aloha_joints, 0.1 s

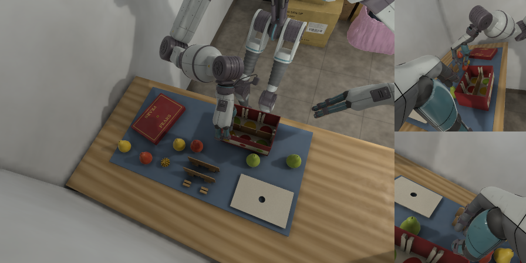R joints 58 19 -56 121 16 -93 59, 600 107 163, 5 14 -99, 98 16 7, 17, tips 21 39 153, 29 77 155, 5 77 154. L joints -7 50 44 129 104 -86 -21, 385 401 274, -9 -33 -94, -72 68 -17, 119, tips 21 14 152, 30 -130 154, 6 -130 154. Torso joints 510. Base. Camera 929 300 965, -30 -34 -89, -55 83 -13
[-0.119, 0.873, 0.771, 2.250, 1.821, -1.494, -0.364, 1.00, 0.021, 0.014, 0.152, 0.030, -0.130, 0.154, 0.006, -0.130, 0.154, 1.013, 0.335, -0.986, 2.103, 0.276, -1.627, 1.022, 0.14, 0.021, 0.039, 0.153, 0.029, 0.077, 0.155, 0.005, 0.077, 0.154, 0.510, 0.000, 0.000, 0.000]

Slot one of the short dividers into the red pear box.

[-0.119, 0.873, 0.769, 2.249, 1.821, -1.494, -0.365, 1.00, 0.021, 0.013, 0.152, 0.030, -0.130, 0.154, 0.006, -0.130, 0.154, 1.091, 0.338, -1.007, 1.980, 0.284, -1.622, 0.923, 0.14, 0.021, 0.039, 0.153, 0.029, 0.077, 0.155, 0.005, 0.076, 0.154, 0.511, 0.000, 0.000, 0.000]
